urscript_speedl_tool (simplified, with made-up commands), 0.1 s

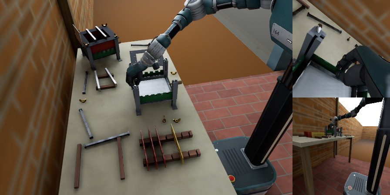R -92 695 840, -8 100 -2, -98 -9 -16, 0, tips 15 41 124, 24 54 125, 6 54 125, -10 43 56, -22 42 51. Base. Camera 1594, -3 68 73, 100 4 0

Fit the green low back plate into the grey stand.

speedl(in_tool([0.000, 0.000, 0.000, 0.00, 0.00, 0.00]), a=5)
rq_move(255)
set_thumb([0.001, -0.009, -0.002])
set_index([0.000, 0.000, 0.000])
set_middle([0.000, 0.000, 0.000])
set_ring([0.000, 0.000, 0.000])
set_little([0.000, 0.000, 0.000])
set_base([0.000, 0.000, 0.00])
